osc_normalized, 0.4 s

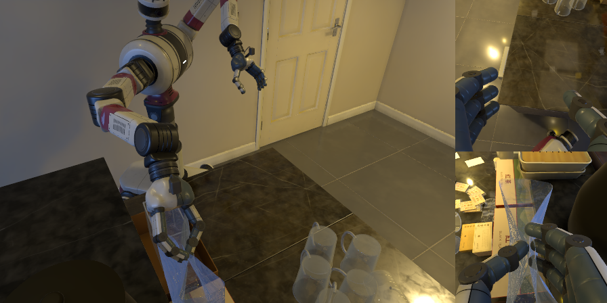R 513 -905 359, 44 -63 -64, -75 -65 12, 1, tips 0 -12 142, 23 2 145, 0 7 147, -23 2 145. L 484 -58 330, 52 -47 -71, -67 -75 0, 78, tips 0 48 145, 23 -47 147, 0 -48 146, -23 -47 146. Camera 696 -1258 873, -21 79 -58, 97 25 0

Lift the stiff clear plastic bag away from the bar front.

[0.042, 0.001, -0.073, 0.062, -0.062, -0.001, 1.00, 0.000, 0.000, 0.000, 0.000, 0.000, 0.000, 0.000, 0.000, 0.000, 0.000, 0.000, 0.000, 0.000, 0.000, 0.000, 0.000, 0.000, 0.000, -0.25, 0.000, 0.000, 0.000, 0.000, 0.000, 0.000, 0.000, 0.000, 0.000, 0.000, 0.000, 0.000]
